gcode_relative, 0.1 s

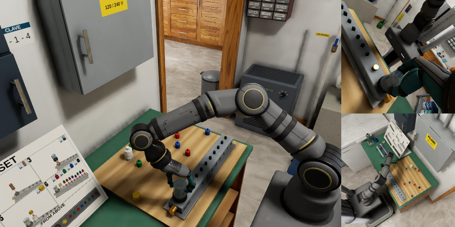R 400 178 932, 0 0 -100, -95 -32 0, 37, tips 13 14 105, 18 63 105, 4 63 106. Base. Camera 113 639 1579, 47 -68 -57, -83 -55 -2

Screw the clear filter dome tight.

G91 G1 X0.5 Y-0.1 Z-0.4 A0.0 B0.0 C-3.5 S20.6
M100 (thumb) 0.0 -2.7 1.1
M100 (index) 0.6 1.6 1.1
